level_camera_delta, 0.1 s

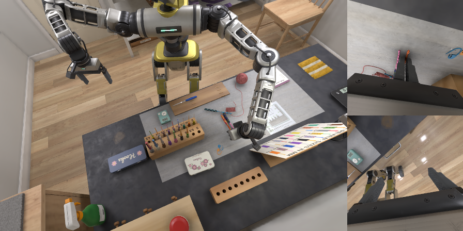R -419 581 525, 0 100 0, -100 0 6, 110. L 221 818 337, -14 92 37, -93 0 -36, 4. Base. Camera 835, -9 87 48, 99 10 0

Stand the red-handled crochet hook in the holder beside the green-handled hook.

R500500500 L500498500500500500496 B500500500
